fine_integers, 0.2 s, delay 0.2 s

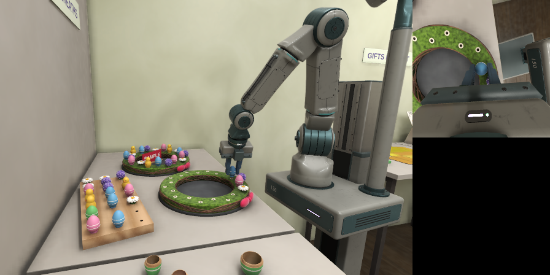R 336 -110 65, -7 -31 -95, -98 21 0, 27. Base. Camera 753 641 358, -37 -91 -19, -93 37 3
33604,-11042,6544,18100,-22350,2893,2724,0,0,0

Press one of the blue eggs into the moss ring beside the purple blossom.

33625,-11004,5876,18121,-22354,2895,1500,1,0,0
